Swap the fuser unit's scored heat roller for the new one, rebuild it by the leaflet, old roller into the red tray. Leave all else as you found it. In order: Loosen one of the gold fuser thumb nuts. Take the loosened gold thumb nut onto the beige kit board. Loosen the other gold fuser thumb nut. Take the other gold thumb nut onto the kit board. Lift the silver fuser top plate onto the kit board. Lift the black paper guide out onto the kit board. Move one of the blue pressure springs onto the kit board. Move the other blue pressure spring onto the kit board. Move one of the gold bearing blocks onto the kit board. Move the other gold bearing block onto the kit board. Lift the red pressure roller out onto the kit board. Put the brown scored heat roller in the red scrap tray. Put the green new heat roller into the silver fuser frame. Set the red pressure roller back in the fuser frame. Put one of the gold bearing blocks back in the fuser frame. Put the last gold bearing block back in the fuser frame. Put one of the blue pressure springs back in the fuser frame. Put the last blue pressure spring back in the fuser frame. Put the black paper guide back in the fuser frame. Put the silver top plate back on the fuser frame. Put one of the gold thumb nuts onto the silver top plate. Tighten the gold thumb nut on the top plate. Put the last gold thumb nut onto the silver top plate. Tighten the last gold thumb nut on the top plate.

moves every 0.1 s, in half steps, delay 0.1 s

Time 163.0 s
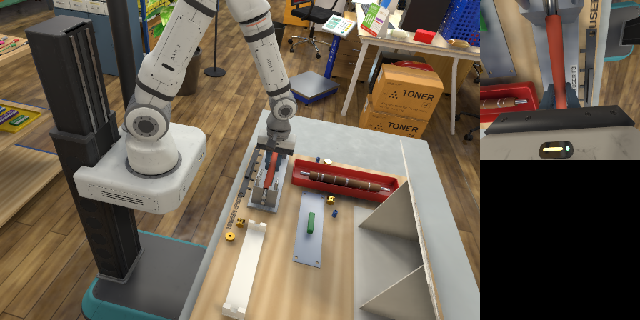C539 R537670451500600500403500524021e490531447

hold
hold
hold
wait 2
R500500500500500500517
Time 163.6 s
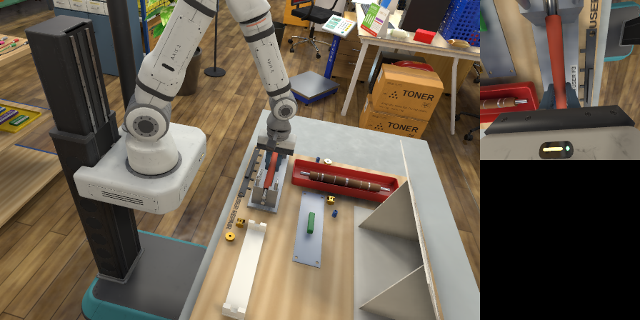C539 R537670451500600500403500524021e490531447

hold
hold
hold
R499496501
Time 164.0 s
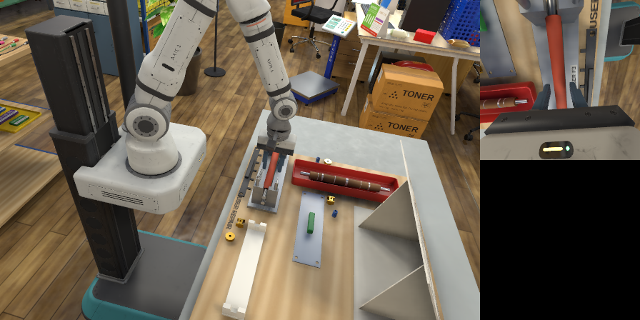C539 R537670451500600500403500524038e491531447

R499482501
R499462499500502500500
R497438494500512500500
R492424485500524500495
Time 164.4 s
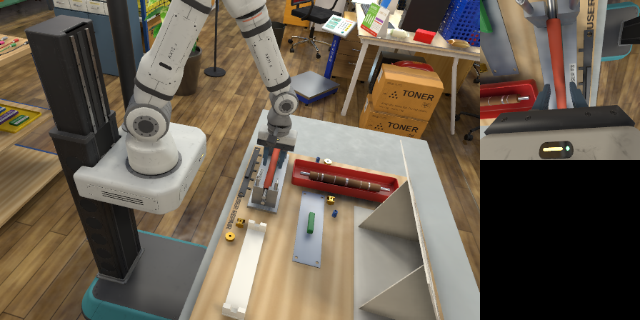C539 R537665450500600500403500525038e487529446

R482424464500544500500
R471434440500560500500
R461452422500570500500
R456468412500572500500
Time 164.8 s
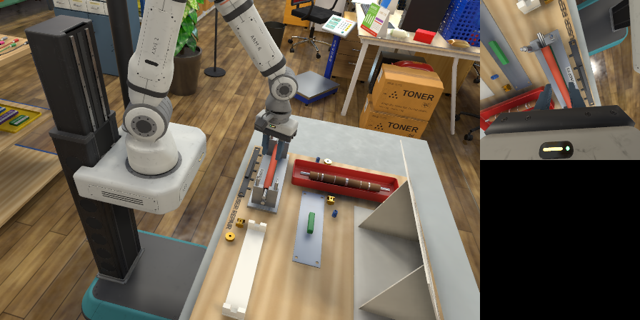C539 R532649439500600500421500562033e467523442

R453486407501574501500
R454500405501574501500
R454516405499572501500
R456530407499570501500
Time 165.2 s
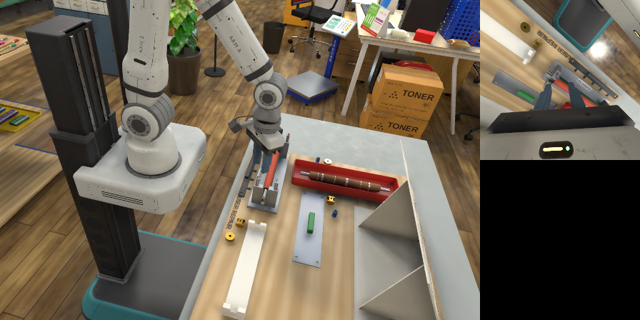C539 R522648420501600501463499593033e460522439

R458546414499568501500
R464560422499566501500
R471576440499558501500
R479584458499548501500
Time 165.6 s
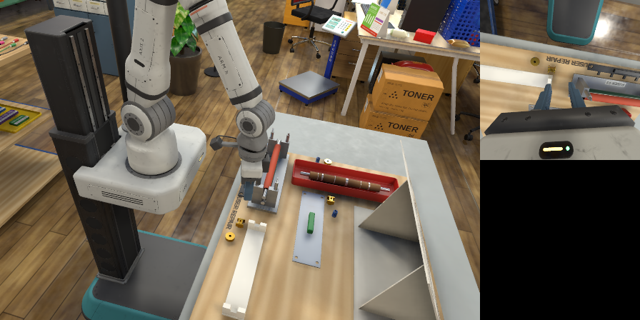C539 R515657406500600501504499600033e465523433

R489574476497530500500
R495554490497516500500
R497528497
hold
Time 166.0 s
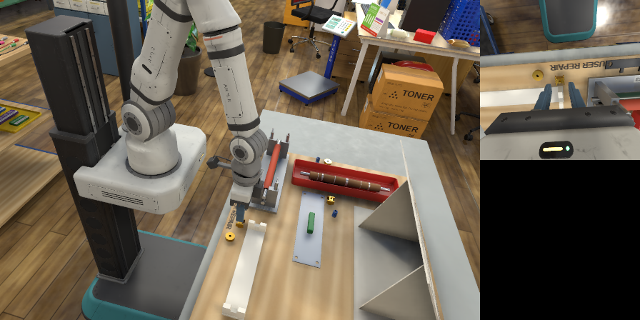C539 R513671402500600500524500597033e478528423

R499502501500500500500
hold
R500502500
R501514499
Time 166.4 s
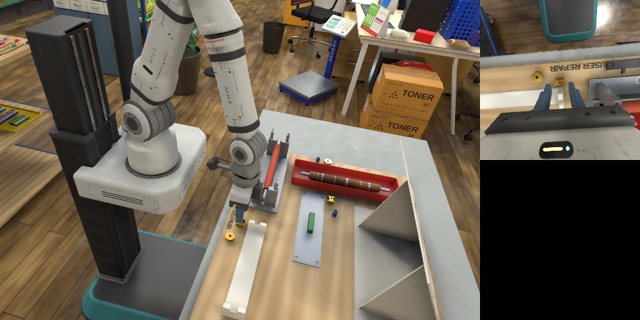C539 R513672402500600500524500597033e479528423

R500530500
R500538500
R500536500
R500524500
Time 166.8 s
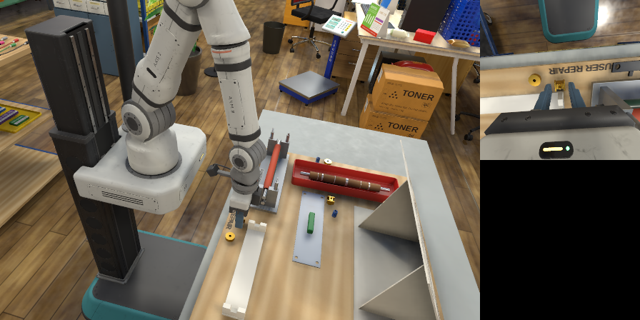C539 R513678402500600500524500597033e486532418

R500512500
hold
hold
R500500500500502500484
hold
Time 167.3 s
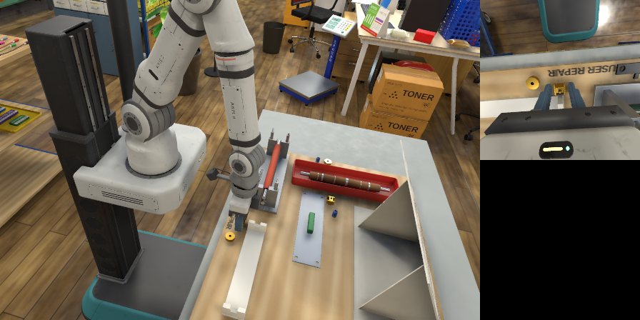C539 R513680402500600500524500597033e488533417

R500500500500500500500
hold
hold
hold
hold
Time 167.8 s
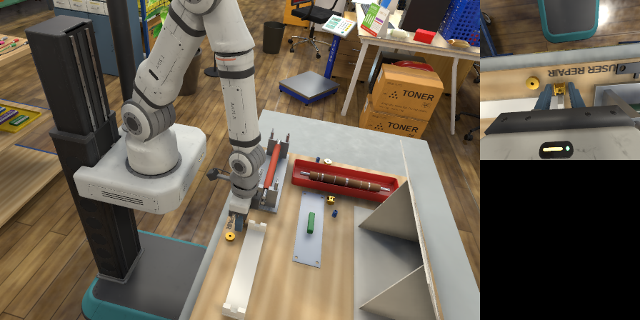C539 R513680402500600500525500597023e488533417

hold
R500496500
R500484500
R501466501500500500494
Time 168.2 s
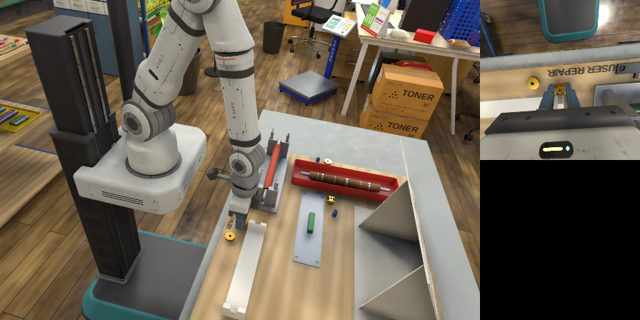C539 R513679402500600500525500597021e487532418

R507440510
R515420519
R524412530
R531414537
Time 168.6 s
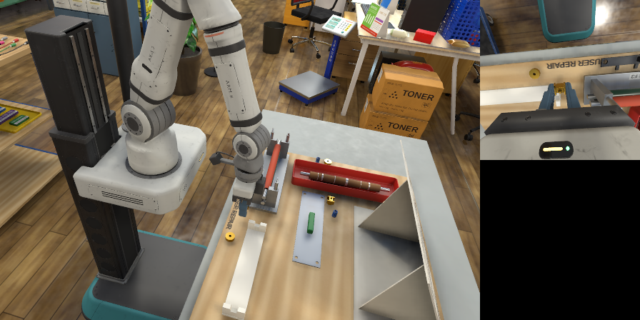C539 R515666404500600500525500597021e477527425

R540420545
R544430550
R544450552
R544472550503498500500
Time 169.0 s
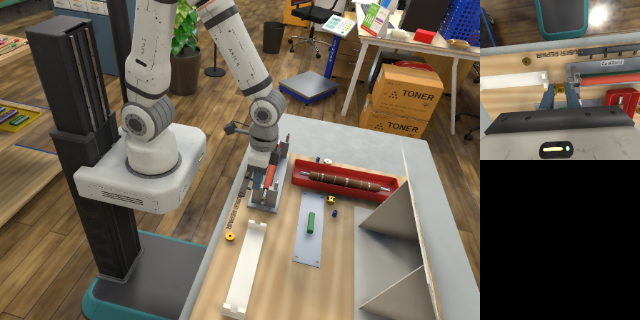C539 R523650414500600499525501597021e466523435

R535504538
R525532526
R512546514
R506542505
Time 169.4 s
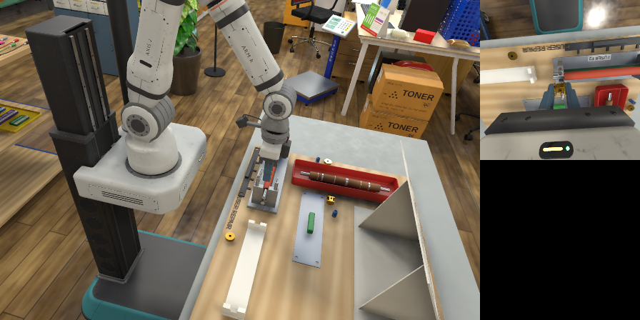C539 R530654421499600500524500597021e472524436

R500524500
R500508500
hold
hold
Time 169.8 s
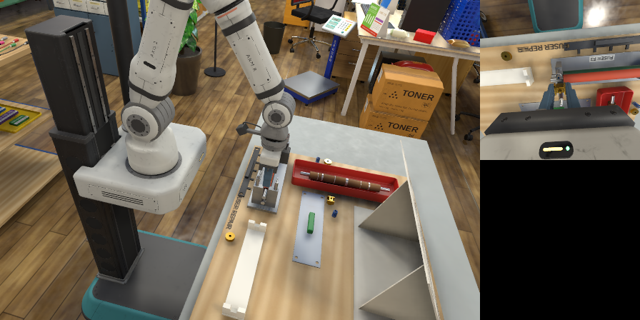C539 R530657421500600500524500597021e475525436

R500500500
R499504499
R497508500
R500510500
R500510500
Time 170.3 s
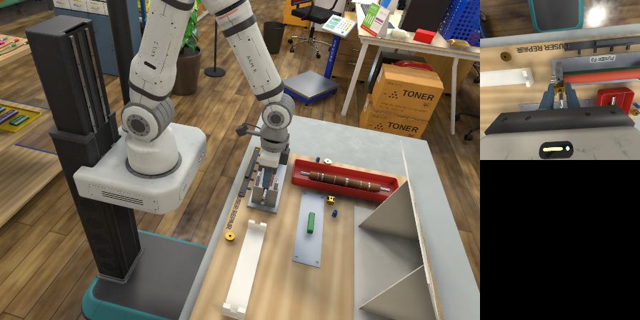C539 R530659421500600500524500597021e476525435

R500510500
R500510500
R500512500
R500512500
